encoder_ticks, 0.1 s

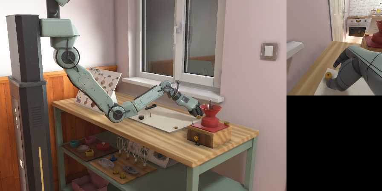R joints 11 32 85 -25 -72 81, 813 -200 55, 61 10 -79, 16 -99 0, 28, tips 19 24 149, 19 89 150, 8 52 90, -13 48 79. Torso joints 512. Base. Camera -444 -1419 573, 56 80 -23, 82 -57 0
2168,2413,3016,1765,1224,2972,28,19,24,149,19,89,150,8,52,90,-13,48,79,512,0,0,2048

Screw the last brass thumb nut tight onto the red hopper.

2161,2424,2958,1753,1265,2998,19,19,30,149,20,83,150,8,52,89,-13,48,79,512,0,0,2048
